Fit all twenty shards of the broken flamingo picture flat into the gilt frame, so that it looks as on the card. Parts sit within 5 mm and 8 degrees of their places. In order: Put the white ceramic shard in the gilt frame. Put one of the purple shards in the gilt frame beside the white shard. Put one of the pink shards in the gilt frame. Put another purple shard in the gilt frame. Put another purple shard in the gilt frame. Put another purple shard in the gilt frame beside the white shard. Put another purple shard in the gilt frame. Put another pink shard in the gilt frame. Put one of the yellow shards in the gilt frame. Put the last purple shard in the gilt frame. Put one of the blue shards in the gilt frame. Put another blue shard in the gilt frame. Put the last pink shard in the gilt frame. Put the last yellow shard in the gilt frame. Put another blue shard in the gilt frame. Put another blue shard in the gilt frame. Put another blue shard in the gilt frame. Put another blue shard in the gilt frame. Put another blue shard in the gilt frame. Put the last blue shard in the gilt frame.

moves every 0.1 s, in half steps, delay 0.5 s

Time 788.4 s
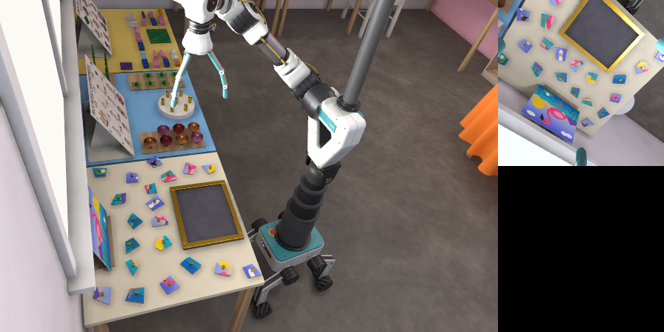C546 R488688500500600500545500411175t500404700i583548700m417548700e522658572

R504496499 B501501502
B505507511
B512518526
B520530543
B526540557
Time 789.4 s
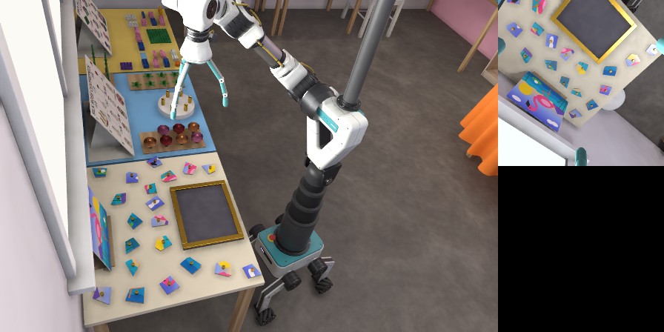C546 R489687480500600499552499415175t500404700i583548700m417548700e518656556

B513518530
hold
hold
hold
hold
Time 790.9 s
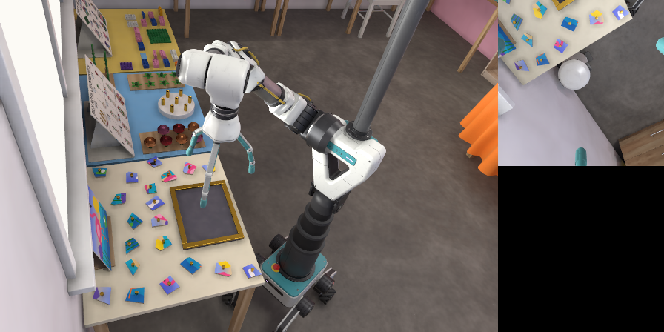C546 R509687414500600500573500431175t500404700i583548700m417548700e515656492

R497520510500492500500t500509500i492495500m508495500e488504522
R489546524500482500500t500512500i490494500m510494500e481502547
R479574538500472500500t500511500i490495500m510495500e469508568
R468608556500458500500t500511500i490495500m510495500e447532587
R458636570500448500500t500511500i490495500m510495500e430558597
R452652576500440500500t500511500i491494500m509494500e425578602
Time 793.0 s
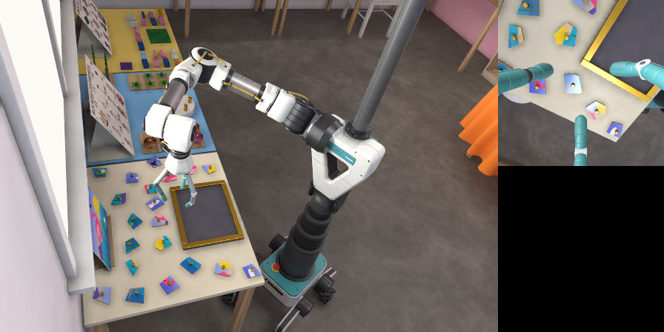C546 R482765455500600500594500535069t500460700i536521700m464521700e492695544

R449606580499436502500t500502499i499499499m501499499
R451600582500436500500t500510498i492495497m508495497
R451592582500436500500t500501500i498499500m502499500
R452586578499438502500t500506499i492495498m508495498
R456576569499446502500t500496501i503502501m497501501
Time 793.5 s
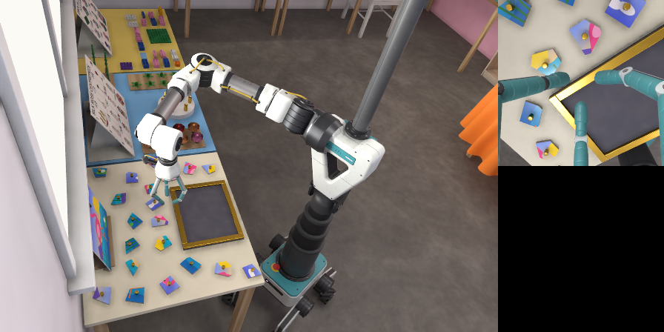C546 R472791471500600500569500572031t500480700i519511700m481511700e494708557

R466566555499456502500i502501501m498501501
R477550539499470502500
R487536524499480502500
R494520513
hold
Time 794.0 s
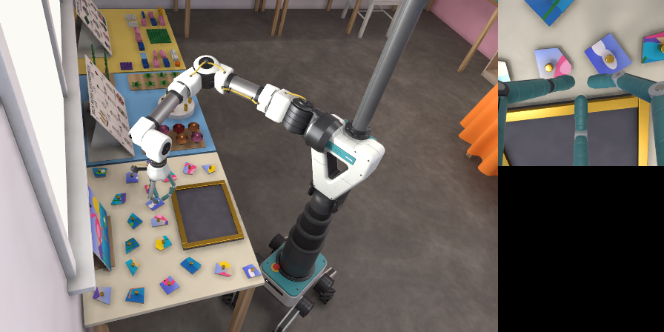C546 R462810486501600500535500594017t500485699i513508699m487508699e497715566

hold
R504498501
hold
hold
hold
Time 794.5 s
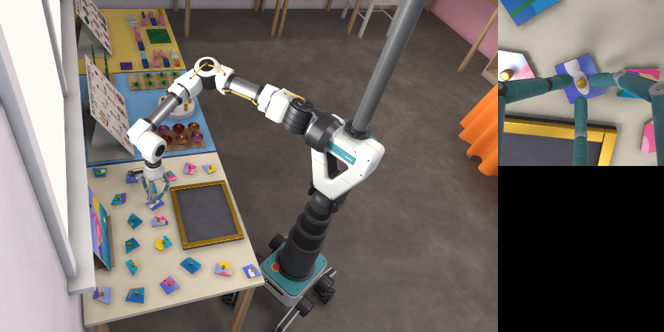C546 R456823496500600500509500600022t500483699i515509700m485508700e498718568

hold
R506494500
R507494498
hold
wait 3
R504506501
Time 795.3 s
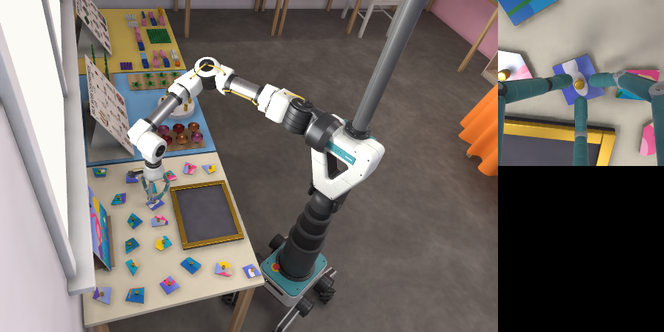C546 R456823496500600500509500600022t500483699i515509700m485508700e499718569

R502514501
R502522501
R502520499t500503500i497499500m503499500
R504516499t500505500i495497500m505498500
R504508499t500505500
Rt500505500i496497500m504497500
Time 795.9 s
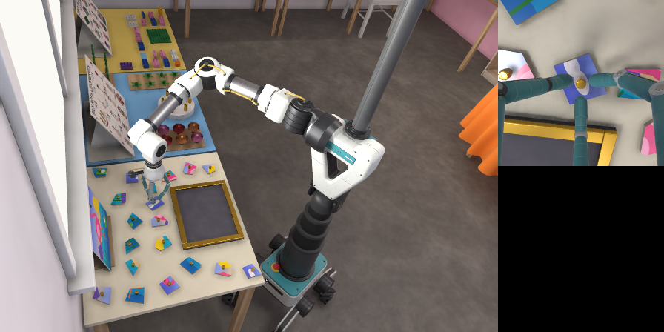C546 R456823496500600500509500600022t500483699i515509700m485508700e499718569

Rt500505500i495497500m504497500
Rt500505500m500499500
Rt500503499i495497498m505497498
Rt500507497i490494495m511494495
Rt500505497i492495496m509495496
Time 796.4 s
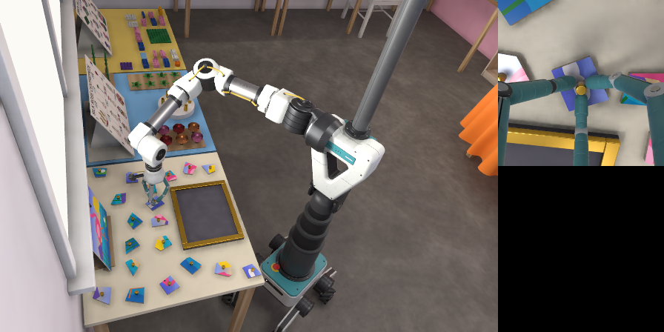C546 R456828496500600500509500600013t500487699i511506700m489507700e498719567

R502490501i493496497m508496497
R502474501502500501500
R505458497502504501500m507496497
R510448494500510500500
R520448487500522500500
R532454475500540500500
R548466461501562498500
R564478449501584498500
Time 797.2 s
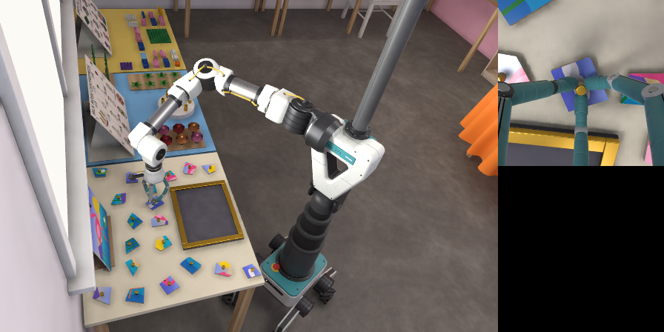C546 R456827496500600500509500600008t500490699i509505700m491506699e498719567

R574488439500598500500i492496496m508496497
R582496435502606501500t500506498i491495496m508495497
R584498434500610500500t500507498i490495496m509495497e481490462
R585498432500612500500i490494496m510494496
R584496434500612500500
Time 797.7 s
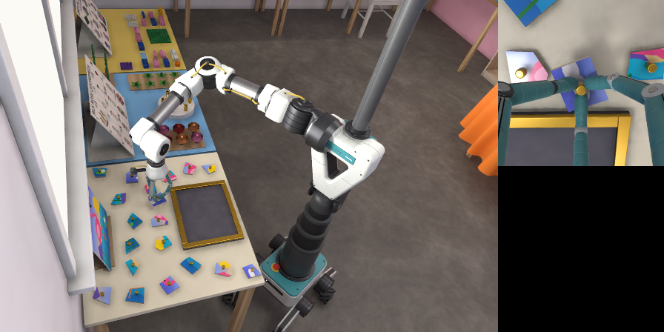C546 R459819494500600500523500597008t500490699i509505700m491506699e499718569

R584496434500612500500
R584498434501612498500
R582496433500612500500e479494438
R577496438500602500500e481492439
R568498448500588500500e485492448
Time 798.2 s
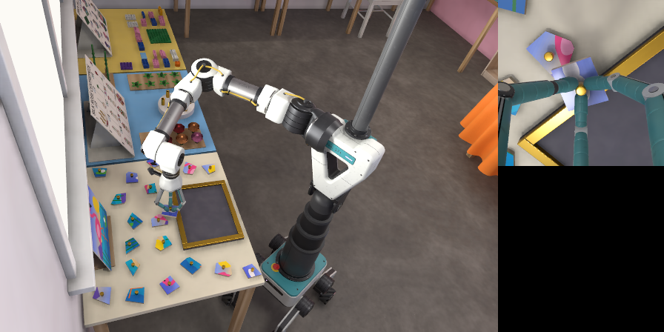C546 R475817479500600500585500553008t500490699i509505699m491506699e495716562

R550502462498566499500e491498458
R533510476498544499500
R520518487498526499500
R512528495
R506526500
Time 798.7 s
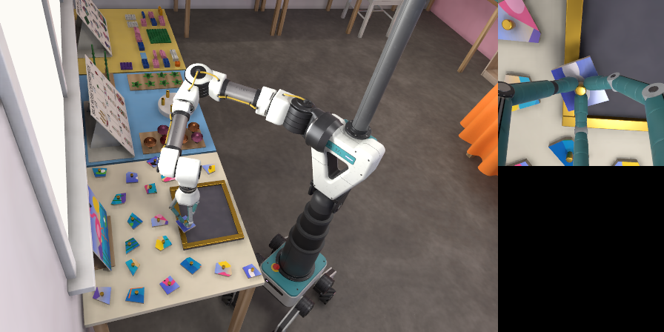C546 R490817467500600501599500486008t500490699i509505699m491505699e490714549

hold
R502506501500500500500
hold
hold
hold
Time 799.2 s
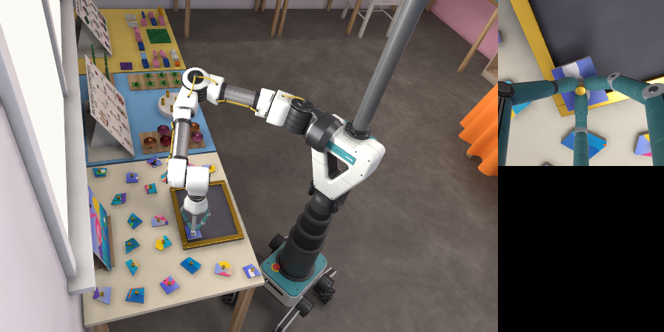C546 R498820460500600500586500449008t500490699i509505699m491505699e489715542

hold
R504498501
R503500503
R503504503
R504508501
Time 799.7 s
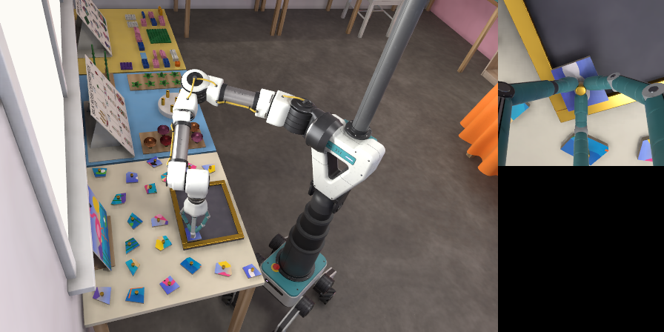C546 R498822460500600500586500448008t500490699i509505699m491505699e488716542

R504514501
R502512499
R501508498
R499502496
R501500498t500505498i493496497m508496497
R502498499t500502499i497499499m503499499
R502494501t500499500i501500500m499500500
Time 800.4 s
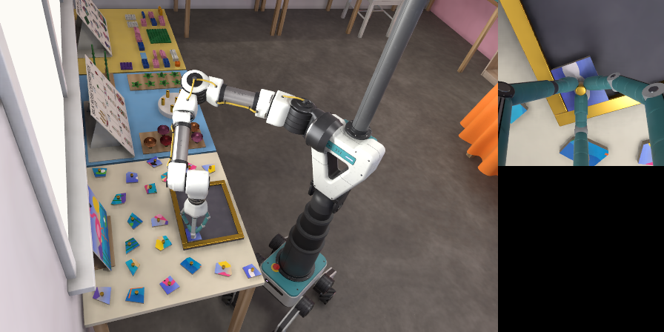C546 R499824461500600500586500448008t500490699i509505699m491505699e488716542

Rt500499500i501501500m499501500
Rt500498500i502501500m498501500
hold
hold
Rt500499500
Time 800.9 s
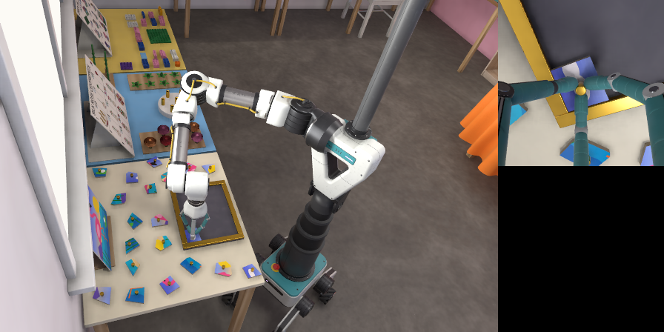C546 R498825460500600500586500448009t500490699i509505699m491506699e488717541

Ri501501500m499500500
R504490499t500496500i504502500m497502500
R504474499
R499462502502496501500
R494462509502492501500
R479472523500478500500m499500500
R460484541500462500500
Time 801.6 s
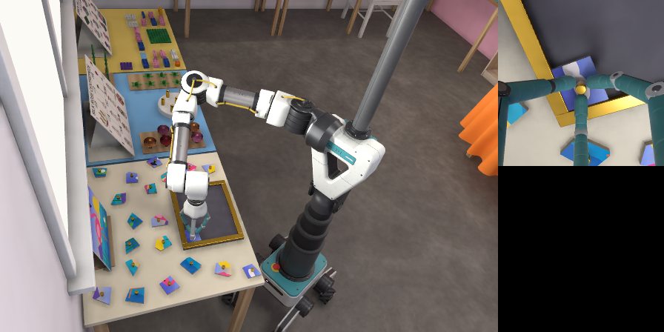C546 R498825460500600500586500448015t500486699i512507699m488507699e488717541

R435492563500442500500
R413494584500422500500e527502586
R397496598500406500500
R388496607500398500500
R387498610499394502500
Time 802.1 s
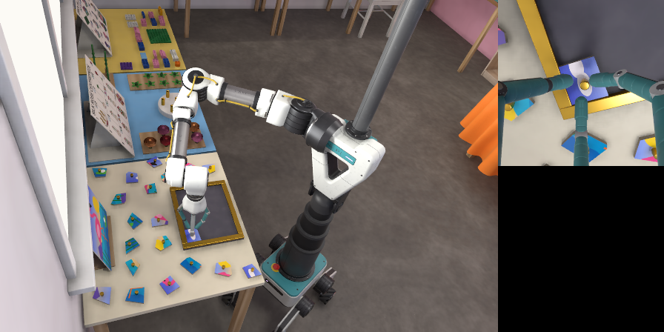C546 R497820461500600500588500452022t500483699i515509699m485509699e489715544

R387498610499394502500
R387498610499394502500
R385496610501394502500
R385498610502394501500
R385496610501394502500
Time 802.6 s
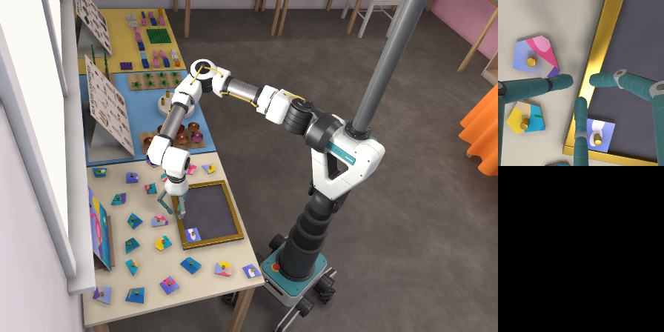C546 R480819478501600500600499503022t500483699i515509699m485509699e494716560

R385496610499394502500
R387496610499394502500e501500504
R396500600499402502500e494496492
R412510586501416502500
R435518563501436502500
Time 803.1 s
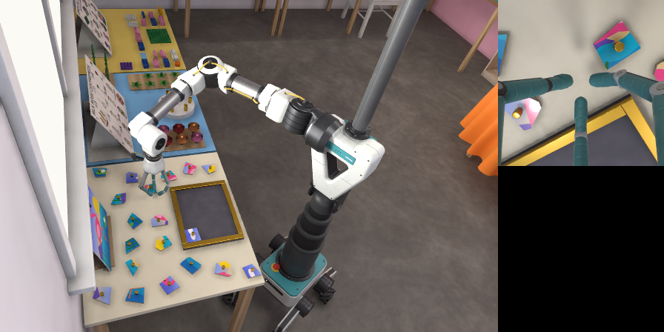C546 R456819501501600500571500570022t500483699i515509699m485509699e501719573

R457520542501456502500
R477516525501474502500
hold
hold
hold
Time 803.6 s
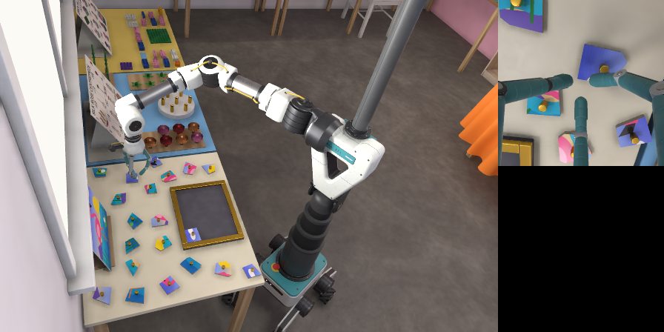C546 R434820522501600500509500600022t500483699i515509699m485509699e502719574

R504498499500500500500
hold
hold
R504506499
R504514499
R504520499
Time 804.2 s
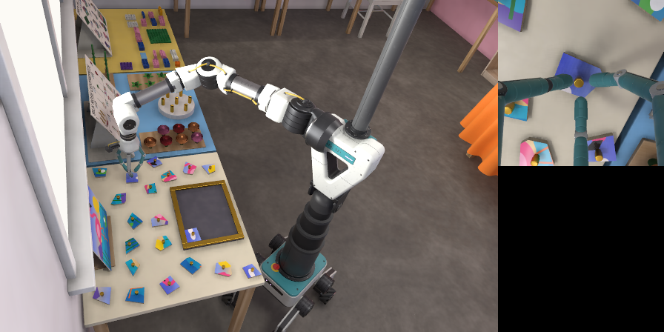C546 R427823528500600501489499599022t500483699i515509699m485509699e501720572

R504520499t500502500i498499500m502499500
R504514501t500504500i496498500m504498500
R504508501i496498500
Rt500504500i496498500m504498500
Rt500504500i496498500m504497500
Ri496498500m504497500
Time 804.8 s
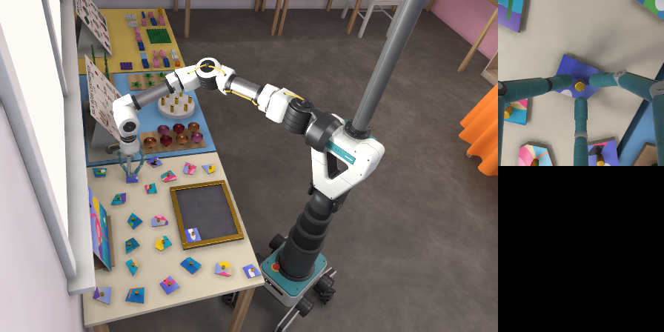C546 R427826528500600501489499599022t500483699i515509699m485509699e500720571

Rt500499500i496498500m500499500
Rt500502499i497498498m504498498
Rt500506497i492495496m509495496
R504488499t500507498i494496497m508496497
R504472499i494497498
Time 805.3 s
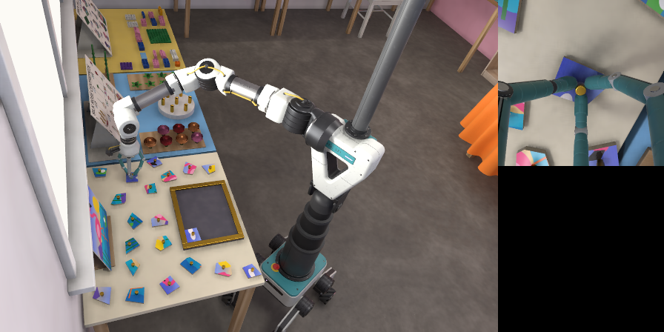C546 R427828528500600501489499599010t500489699i510506700m490506700e500721570

R507456496498502499500t500505499
R515448492500506500500
R530448481500516500500i494496498m507495498
R552454462500530500500
R578466442500546500500
R603480424500562500500
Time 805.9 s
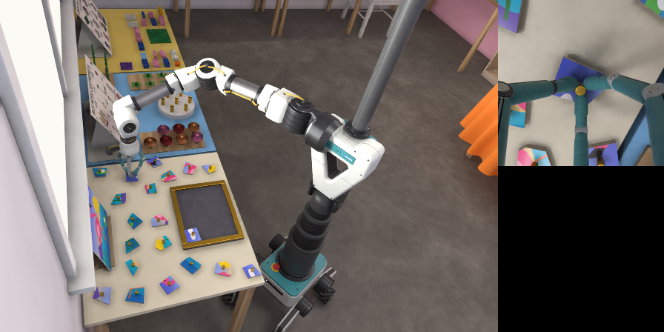C546 R427826528500600500489500599008t500489699i509505699m491506699e500720571

R620488408500572500500
R630494403501578498500
R633496399501582498500t500506498i492496497m508494496
R633496399501582498500t500507498i491495497m509494496
R633496399498582499500i490495496m510493495e480490474
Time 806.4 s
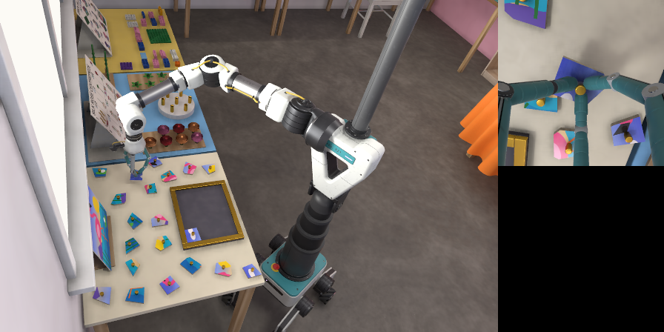C546 R436818521500600500507500600009t500489699i509505699m491505700e503719576

R633496399498582499500
R633496399498582499500t500508497i491495496
R633498399501582498500m509494496
R622498409501576498500
R604498422501566498500e468488435
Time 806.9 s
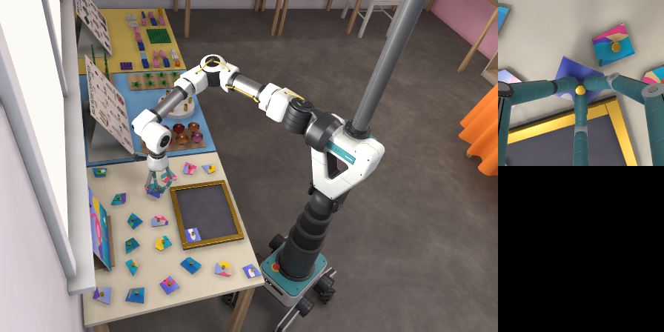C546 R459817503500600501554500584008t500489699i509505699m491505699e503720576

R580502443498550499500e477492446
R554508461498534499500e485496465
R533518478498520499500e491502479
R517526492e495508486
R507526498e497504495
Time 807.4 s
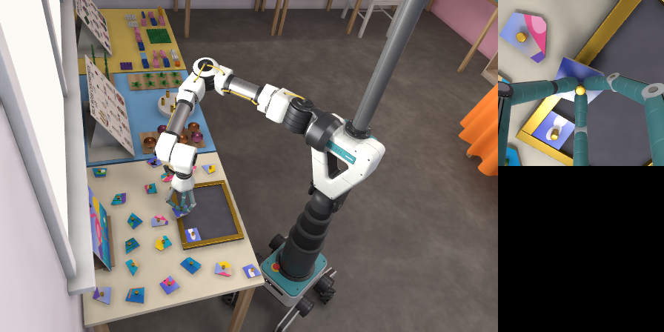C546 R487817480500600501592500538008t500489699i508505699m491505699e497717565

hold
hold
hold
hold
R504502501
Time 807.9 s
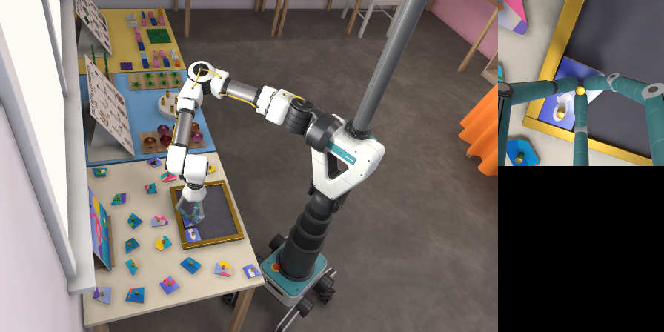C546 R496820474500600500598500519008t500490699i508505699m491505699e493716557

R504508501500502500500
R504514501
R502516501
R501512498
R499508498
hold
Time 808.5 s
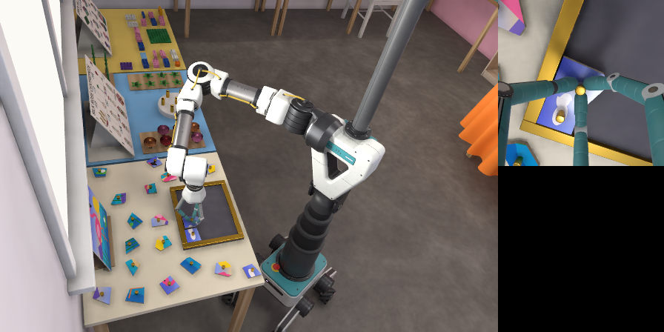C546 R496822474500600500598500519008t500490699i508505699m491505699e493716556

R501500498t500505498i494495497m507495497
R502496499t500502499i498498499m502498499
Rt500499500i501500500m499500500
Rt500499500i501501500m499501500
Rt500498500i501501500m498501500
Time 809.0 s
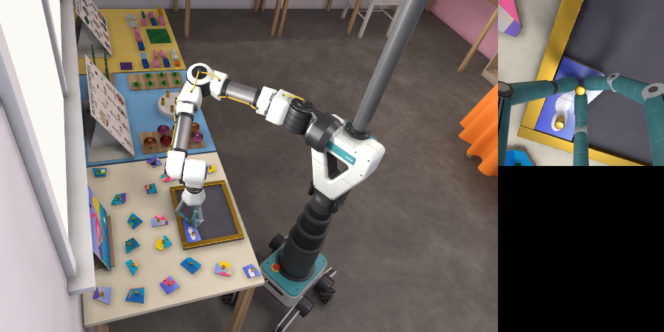C546 R495825473500600500598500518008t500490699i508505699m491505699e492717555

R502496501t500499500i501501500
hold
Ri502501500
Rm499501500
R504488501t500496500i504502500m497502500
R504472501t500496501
R503462495
R501460488i501501500
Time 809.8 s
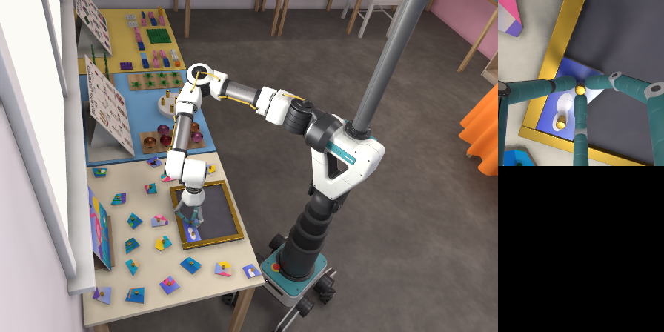C546 R495825473500600500598500518014t500487699i511506699m488507699e492717555

R498470468500498500500
R494482447
R487492418502496501500
R482498391502494501500
R479498370500494500500e475490371
R478498359498492501500
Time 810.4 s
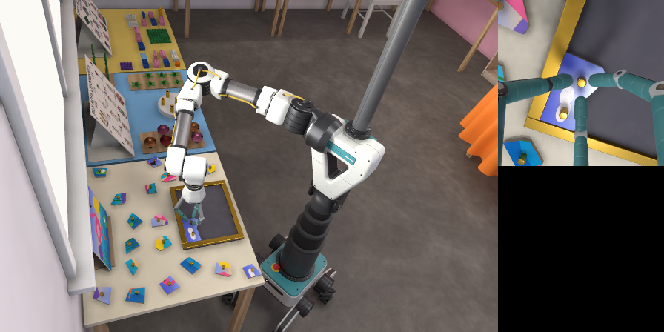C546 R495820472500600500598500518022t500483700i515508699m485508699e493716556

R477496357498494501500
R477496357499494502500
R477498357499494502500
R479498356498492501500
R480504368
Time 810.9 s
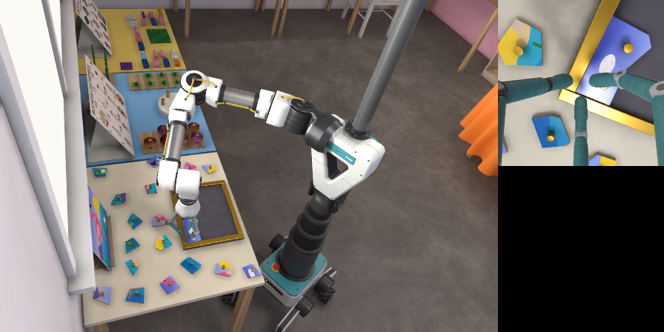C546 R491819453501600501598499521022t500483700i515509699m485508699e488715539

R483512388498494501500
R487520418
R494522447
R498516470498498501500
hold
